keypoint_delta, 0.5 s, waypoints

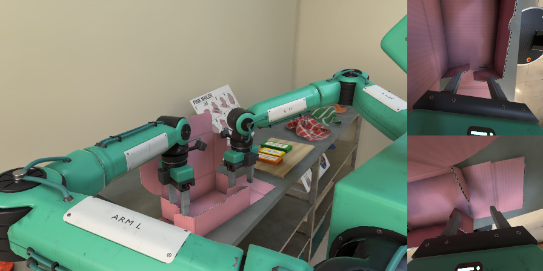R 104 444 795, 1 100 1, 76 -1 65, 71. L -82 419 648, 2 100 -2, 54 -3 -84, 62. Base. Camera 501, -1 33 94, 100 4 0

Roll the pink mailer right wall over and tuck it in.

R571507594495494485485504495 L502514498503501497497500504 B500500500
